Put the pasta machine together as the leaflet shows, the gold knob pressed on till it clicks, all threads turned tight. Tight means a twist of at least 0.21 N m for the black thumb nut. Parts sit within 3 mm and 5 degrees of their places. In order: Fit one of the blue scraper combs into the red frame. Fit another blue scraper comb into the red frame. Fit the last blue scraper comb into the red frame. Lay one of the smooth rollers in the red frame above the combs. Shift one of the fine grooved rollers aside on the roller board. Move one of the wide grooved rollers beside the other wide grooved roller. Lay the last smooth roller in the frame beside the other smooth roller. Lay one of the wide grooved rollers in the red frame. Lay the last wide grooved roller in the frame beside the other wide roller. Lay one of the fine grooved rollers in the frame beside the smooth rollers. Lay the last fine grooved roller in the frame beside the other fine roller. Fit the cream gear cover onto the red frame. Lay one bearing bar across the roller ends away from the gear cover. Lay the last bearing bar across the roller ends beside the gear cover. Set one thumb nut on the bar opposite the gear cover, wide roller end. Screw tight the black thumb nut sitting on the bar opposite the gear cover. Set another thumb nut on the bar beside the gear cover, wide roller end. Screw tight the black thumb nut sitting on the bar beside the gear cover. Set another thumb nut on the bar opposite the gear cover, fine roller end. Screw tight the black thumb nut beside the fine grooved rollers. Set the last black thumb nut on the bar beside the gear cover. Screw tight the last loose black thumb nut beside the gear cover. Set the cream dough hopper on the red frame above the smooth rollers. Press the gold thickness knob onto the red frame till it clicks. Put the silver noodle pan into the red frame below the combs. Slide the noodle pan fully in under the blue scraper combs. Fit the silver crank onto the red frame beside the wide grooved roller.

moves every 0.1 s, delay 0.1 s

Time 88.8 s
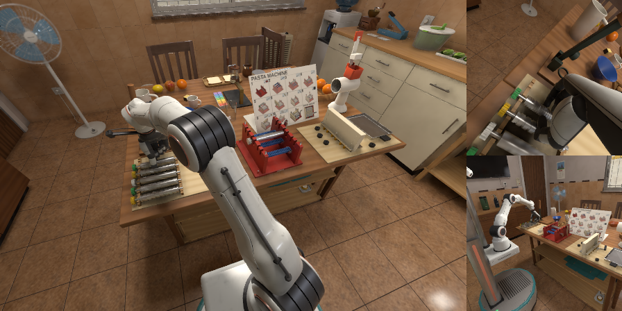C546 R416665396511593466471536589013t524543655i524591657m509562605r486557593l469556584e489557318 E482546

Rt500499500
Rt500505500i501495500
hold
Ri501495500
R501499499t500500499i500498499
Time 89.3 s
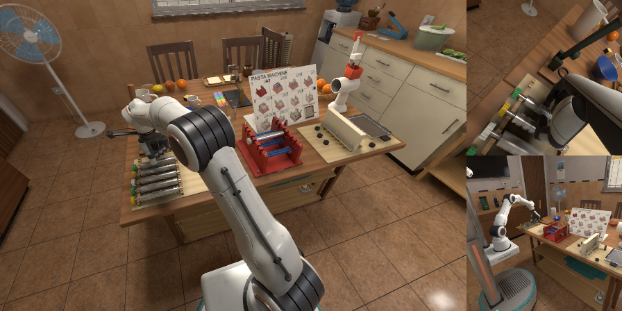C546 R416665396511593466471536589009t524545655i525588657m508562605r486557593l469556584e489557318 E482546

Rt501505497i501494496m500500496r500500497l501500498
Rt501509495i501490494r500500496l501501496
Rt501511496i501489495m501500495r500500496
Rt501511496i502489496m501500495r500500496l501501496
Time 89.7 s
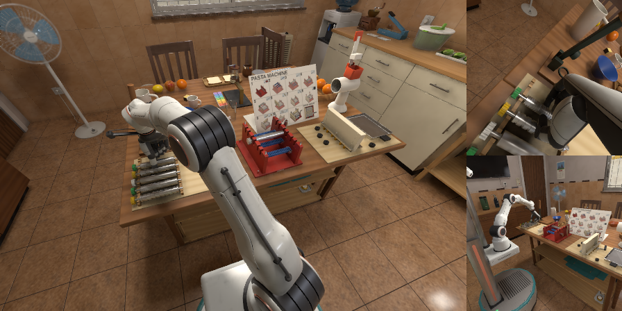C546 R416665396511593466471536589008t525546654i525587656m509562602r486557590l470556581e489557318 E482546

Rr500500496l501501497
Rm500500496r500501496l500501497
Rm500500496r500501496l500501497
R500494499
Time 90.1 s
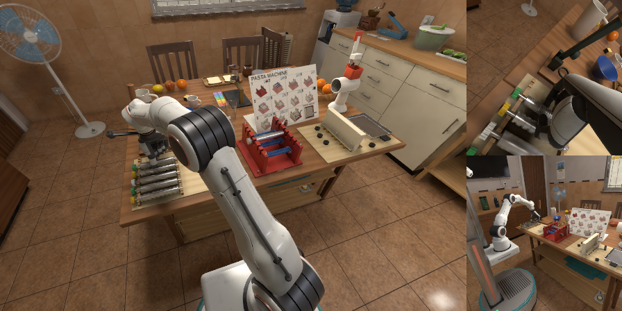C546 R416665396511593466471536589007t525546654i525587656m509562595r486558585l470558577e489557318 E482546

R500487499m500500496r499501496l500501497
R500480501502500501500m500500496l500501497
R500478504505500502500
R499482508508500503500m500502498r500502498
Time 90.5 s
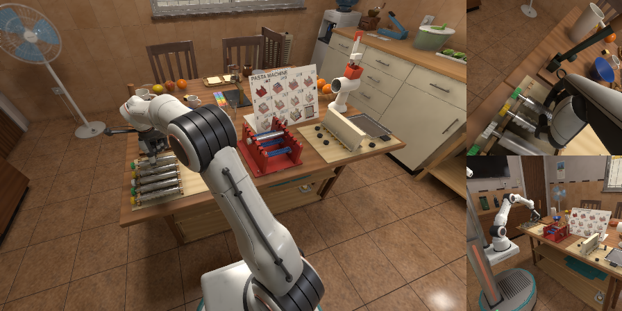C546 R416659396510594468471534589007t524546654i526587656m509562591r486559581l469559573e491554316 E482546

R498491511511500504500
R497498512514500504500
R497500512515500505500
R497500511514500505500
